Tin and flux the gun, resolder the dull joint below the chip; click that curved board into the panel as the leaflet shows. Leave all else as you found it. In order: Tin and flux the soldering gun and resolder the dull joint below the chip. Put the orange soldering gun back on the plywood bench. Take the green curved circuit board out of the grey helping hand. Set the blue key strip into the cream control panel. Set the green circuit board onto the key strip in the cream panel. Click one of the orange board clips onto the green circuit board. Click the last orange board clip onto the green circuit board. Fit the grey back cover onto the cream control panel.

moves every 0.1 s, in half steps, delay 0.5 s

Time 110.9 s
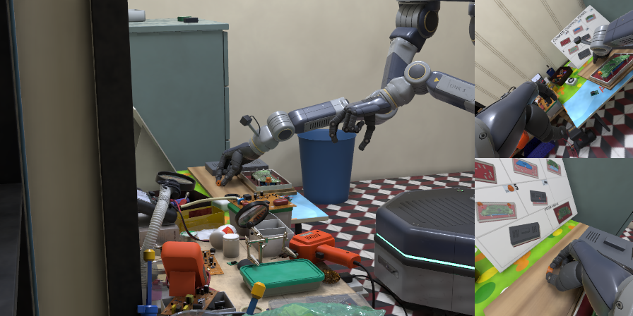C513 R488641777455582465439500579002t515534624i516558626m507544571r491540562l479539556e604591792 L572601719469595500595531503057t515490624i523417625m506417625r490459566l479461559e668585669

hold
hold
hold
hold
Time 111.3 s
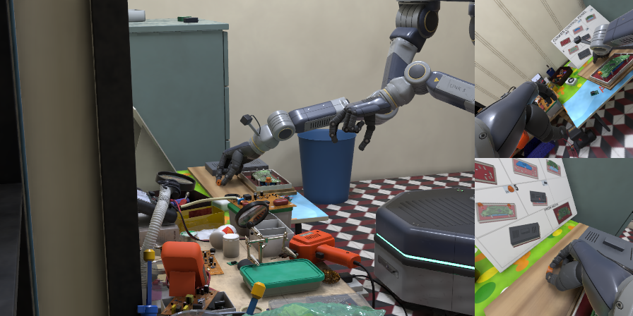C513 R488640777455582465439500579002t515534624i516559626m507544568r490541560l478540554e604591792 L572601719469595500595531503057t515490624i523417625m506417625r490459566l479461559e668585669

R501498502505494498500
R499496503512488492500
R499492503520478487500
R500492504527468482500
R498492505531464477500
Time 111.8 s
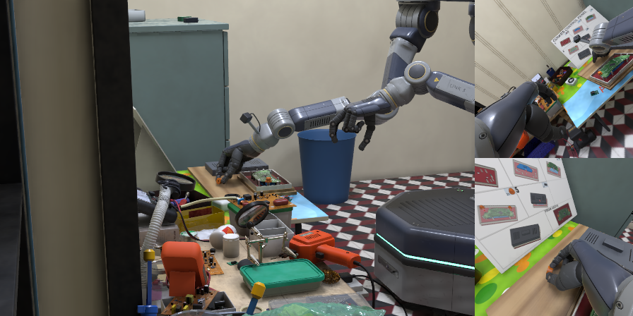C513 R488639777455582465439500579002t515534625i516559626m507544568r490541560l478540554e604591791 L572601719469595500595531503057t515490624i523417625m506417625r490459566l479461559e668585669

R499492503535462476500
R499492503535462476500
R499494503535462476500
R499494503535462476500
